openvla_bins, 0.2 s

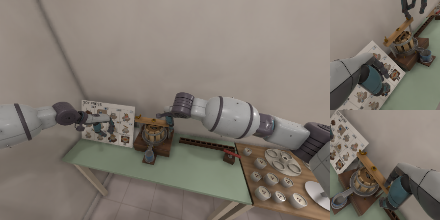R 24 88 687, -1 78 62, -21 -61 76, 23, tips 21 27 153, 22 86 154, 9 54 93. L -350 137 715, 0 78 62, -57 51 -64, 14, tips 22 -41 153, 34 -75 155, 9 -76 154. Base. Head 6 38. Camera 746, 0 -79 -62

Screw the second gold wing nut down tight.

130 118 141 128 128 128 51 128 128 128 128 128 128 128 128 128 128 128 128 128 128 128 30 128 128 128 128 128 128 128 128 128 128 128 128 128 128
